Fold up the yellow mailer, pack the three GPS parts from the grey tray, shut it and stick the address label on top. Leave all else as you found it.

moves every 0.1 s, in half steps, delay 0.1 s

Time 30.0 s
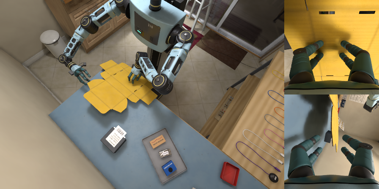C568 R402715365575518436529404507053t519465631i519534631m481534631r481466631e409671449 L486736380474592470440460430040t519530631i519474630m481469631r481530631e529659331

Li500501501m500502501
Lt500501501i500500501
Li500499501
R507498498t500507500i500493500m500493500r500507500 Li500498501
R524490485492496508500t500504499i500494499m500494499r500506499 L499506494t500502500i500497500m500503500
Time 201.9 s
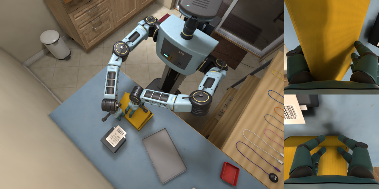C568 R462719305505600506426500567030t519477631i519523631m481523631r481477631e470652377 L490717314493599493433490426104t519562630i519441631m481441631r481562630e564638299

L518516519514500487500t500491503m500502500r500490503
Rm500503501 L529512532t500489503r500488503
R505518505 L536506540511500488500t500488504r500487504
L541496543t500489503m500503501
L544498546i500501500m500501500
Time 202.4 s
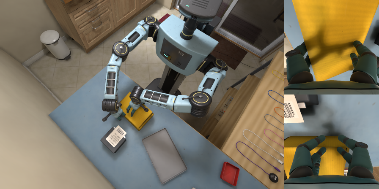C568 R463720306505600506426500567030t519477631i519523631m481523631r481477631e469652378 L493718317497600498433496426100t519559631i519443631m481442631r481558631e565639298

L546500548i500499500m500499500
L545502550t499497500m500499500r500497501
Rm500503501 L545502550t499499500r500500501e511484498
L545506550t499501499i500499500r500502500
L542512545t500502499r500502499
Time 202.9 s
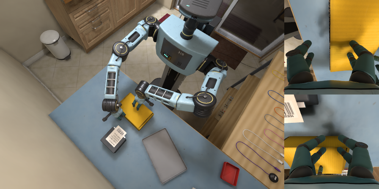C568 R463720306505600506426500567030t519477631i519523631m481523631r481477631e469652378 L502717327499600499433499426093t518552633i519443631m481442631r481553633e568636297

L531520534t500502499r500502499
L518522519t501502499r500501499
Rr500497502 L508518508t501502500
Lt501502500
Rm500503501
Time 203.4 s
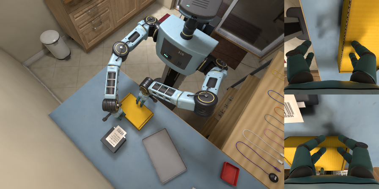C568 R463720306505600506426500567030t519477631i519523631m481523631r481477631e469652378 L507720333499600500433499426098t518556631i519442631m481442631r481558631e568635297

R501510502 Lt500501500r500499500
hold
Rr500496501
L500494500t500488500i500512500m500512500r500488500
L500478500r500487500
L500462500t500488500i500512500m500512500r500488500
L500450500t500489500i500511500m500511500r500488500
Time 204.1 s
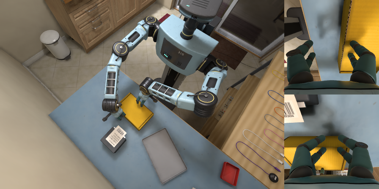C568 R463720306505600506426500567030t519477631i519523631m481523631r481477631e469652378 L508720333500600500433500426084t519550631i519449631m481449631r481551631e568635297

R501498502 L494450490498500501500t500488500i500512500m500512500r500488500
R503480505498502501500 L480456472492498508500t500488500i500512500m500512500r500488500
R500456516r500495502e479464520 L464460446482498514500t500488500i500512500m500512500r500488500
R493432535m500501500r500498500 L445456421472498524500t500488500i500512500m500512500r500488500
R485426562497502503500m500498499r500502499 L433458403466498531500t500488500i500512500m500512500r500488500
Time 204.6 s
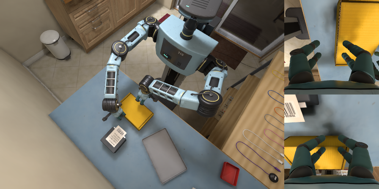C568 R463718306505600505426500567030t519477631i519523631m481525632r481474632e468650379 L505711329496600497434495425052t519533631i519465631m481465631r481535631e571631297

R473440584497502503500 L426464391461498534500t500494500i500511500m500511500r500489500
R465456601495502505500r500503499 L421482384458498535500t500495500i500506500m500506500r500495500
R459468607495500505500m500499500 L418502381458498537500i500502499m500502499e483500510
R460472604 L418520381458498537500t500487496i500516495m500516495r500484495
R466476588497500503500 L420534382458498537500t500499500i500502500m500502500r500498500
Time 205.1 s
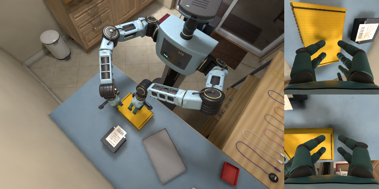C568 R458707321501600502427500568030t519477631i519523631m481523631r481476631e455640396 L490706307476593473439464429028t519521631i519477631m481477631r481523631e571628298

R476482564 L430540392461498534500t500502500
R489490538 L440538407466498529500
L458530434474500522500
L477518461
hold
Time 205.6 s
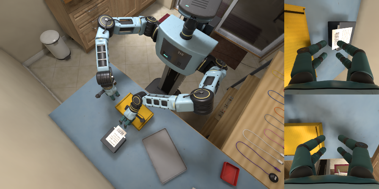C568 R453704333500600500427500568030t519477631i519523631m481523631r481477631e449637409 L476712286460578452450437441024t519521631i519480631m481480631r481520631e565634300

hold
hold
hold
hold
hold
R502498500
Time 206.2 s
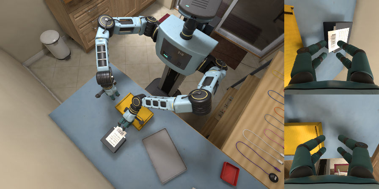C568 R452704333500600500427500568030t519477631i519523631m481523631r481477631e449637409 L474713284457574449452433443025t519521631i519480631m481480631r481520631e564635300

L504500501
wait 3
L498512493
L489528485
R502500500 L481542475e484552496
L475548467
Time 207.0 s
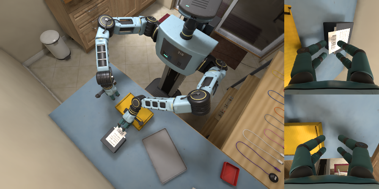C568 R453703333500600500427500568030t519477631i519523631m481523631r481477631e449637409 L473715283457575449452433443025t519521631i519480631m481480631r481520631e564636300

L472538462
L474524463
R502498500 L481510475
L491502487500498502500
hold
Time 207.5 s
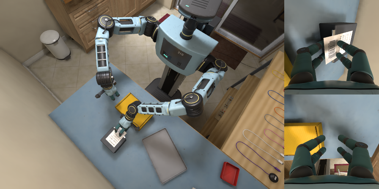C568 R452704333500600500427500568030t519477631i519523631m481523631r481477631e449637409 L468722276457575449452434443025t519521631i519480631m481480631r481520631e560645300

hold
hold
L504496501t500496500i500505500m500505500r500495500
L503492503
L505488503t500496500i500505500m500505500r500495500
L505484505t500496500i500505500m500505500r500495500
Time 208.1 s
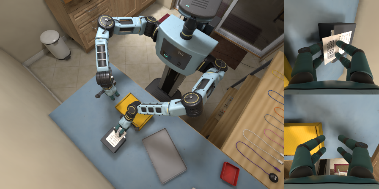C568 R452704333500600500427500568030t519477631i519523631m481523631r481477631e449637409 L468721276457574449453433443018t519518631i519483631m481483631r481517631e560645300

L505484505t500496500i500505500m500505500r500495500
L505484505t500496500i500505500m500505500r500495500
L505484503t500496500i500505500m500505500r500495500
L505484503t500496500i500505500m500505500r500495500
L505486503t500496500i500505500m500505500r500495500
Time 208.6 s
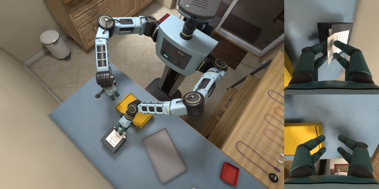C568 R452704333500600500427500568030t519477631i519523631m481523631r481477631e449637409 L469718277457574449453433443006t519512631i519490631m481490631r481510631e561644300

L505488503t500495500i500505500m500505500r500495500
Lt500495500i500504500m500504500r500496500
L503494503t500495500r500499500
Lt500495497i500509495m500510495r500490495
Lt500485491i500526484m500525484r500474484
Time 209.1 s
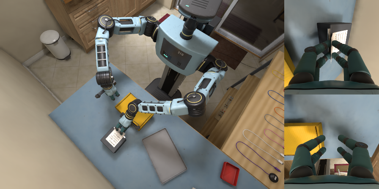C568 R452704333500600500427500568030t519477631i519523631m481523631r481477631e449637409 L469717277457574449453433443000t519507632i519493632m481493632r481507632e562642299

Lt500477484i500538470m500537471r500462470
Lt500474482i500539467m500538467r500460466
Lt500475483m500538468r500461467
Lt500476484
L505488503
L507470506
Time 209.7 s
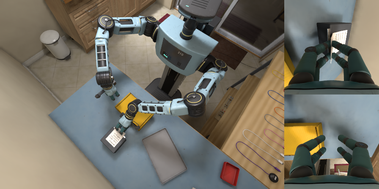C568 R452704333500600500427500568030t519477631i519523631m481523631r481477631e449637409 L469717277457574449453433443000t519505629i519496631m481495630r481505631e562642299

L510450509
L512436511
L515424514
L520416521
L523414524e526448502
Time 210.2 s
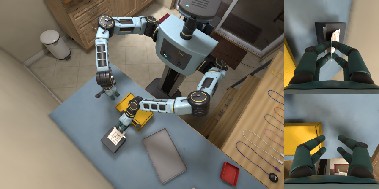C568 R452704333500600500427500568030t519477631i519523631m481523631r481477631e449637409 L470708279457574449453433443000t519505629i519496630m481495631r481505631e565637299

L524422528
L521442524
L515466516
hold
hold
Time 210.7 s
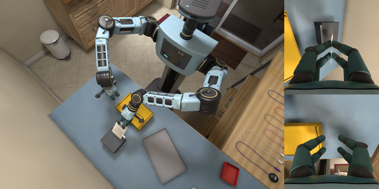C568 R452704333500600500427500568030t519477631i519523631m481523631r481477631e449637409 L474694283457574449453433443000t519505629i519496630m481495631r481505631e569629299

hold
hold
L509496521498502501500
L517492541
L528490569495502503500
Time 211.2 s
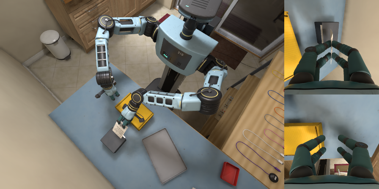C568 R452704333500600500427500568030t519477631i519523631m481523631r481477631e449637409 L474694284457574449453433443000t519505629i519496630m481495631r481505631e570628299

R504498499 L536490587495502505500
R511494482 L541496601494502507500
R520490462 L544506606494502507500e492478517
R531484431 L544518607495502505500e481484520
R541480409 L543528603493504504500e472490524
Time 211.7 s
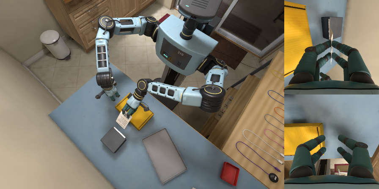C568 R453703331500600500427500568030t519477631i519523631m481523631r481477631e450637406 L480693300454571447454429446000t519505629i519496630m481495631r481505631e571624301

R547478392498498501500 L538530590e468498523
R550476387 L529526573495502503500
R551476385498498501500 L520518546
R550476387498498501500 L512510526500500502500
R545478400
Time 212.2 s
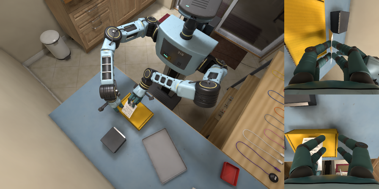C568 R461699311500600501426500568030t519477631i519523631m481523631r481477631e462638387 L487697316451567444455426450000t519505629i519496630m481495631r481505631e565623305

R538482421
R526488451
hold
hold
hold
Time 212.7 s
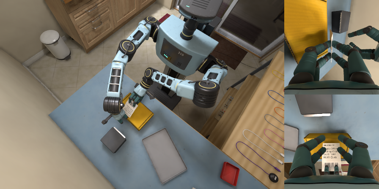C568 R468696296500600501426500567030t519477631i519523631m481523631r481477631e479643372 L488698317451567445456426450000t519505629i519496630m481495631r481505631e565623305

hold
hold
R501498502
L501502502
L501516502500502500500
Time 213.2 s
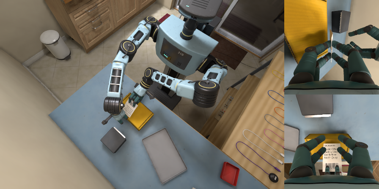C568 R468696295500600500426500567030t519477631i519523631m481523631r481477631e480643372 L487698317451567445456426450000t519505629i519496630m481495631r481505631e565623305

L503532505
L506544508500504500500
R503502505 L510548511t500477485i500538466m500537469
R512508517 L515550516
R527520531 L518548519
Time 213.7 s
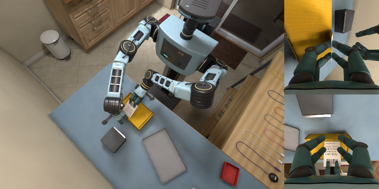C568 R468696295500600500426500567030t519477631i519523631m481523631r481477631e480643372 L488705318450567446455426450000t519505629i519496630m481495631r481505631e563626305

R545532552 L520548521e478524505
R557544570 L520548521e478524507
R564554575500502498500e440484553 L518550521e478526507
R561564572 L516548518e480526505
R548570555 L511534513
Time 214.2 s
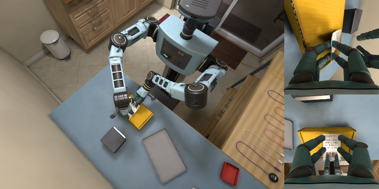C568 R477704306499600499426500567030t519477631i519523631m481523631r481477631e468640381 L492715322450567446455426451000t519506629i519496630m481495631r481505631e559631305

R530572536
R516570518
R508562510
R505550505
R503538503
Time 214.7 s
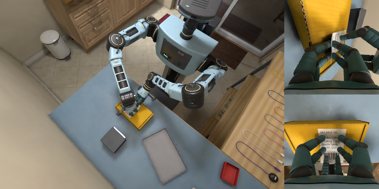C568 R482717311500600500426500568030t519477631i519523631m481523631r481477631e464643384 L492718323450567446455426450000t519506629i519496630m481495631r481505631e557634306

R501524502
R501518502
hold
hold
Rt500499501 L500494500t500482489i500531476m500530478r500469477
Rr500500501 L499490498t500494497i500512494m500511494r500488494
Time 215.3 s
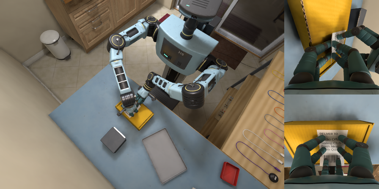C568 R482719311500600500427500568030t519478630i519524631m481523631r481477631e464644383 L492719323450567446454426450000t519506629i519496630m481495631r481505631e557634306

Ri500499501 L497488495t500501500i500499500m500499500r500501500
L495486495t500503500i500497500m500497500r500503500
L497490495505500495500t500505500i500495500m500495500r500505500
Rt500498501 L499494498511500490500t500511501i500488500m500489500r500511500
L500498498521500482500t500508501i500488499r500510500
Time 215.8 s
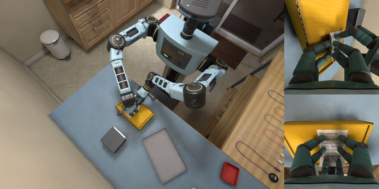C568 R482719311500600499427500568030t519478631i519523631m481523631r481477631e464644383 L492717322450568447454427450003t519510630i519491631m481491631r481509631e558633306

Rm500499501 L500500500527500476500i500489499m500493500r500507500
L502502500531500473500i500493499m500498500
L503502503532500471500i500495499
L505500503529500474500
L505498505524500477500i500497500
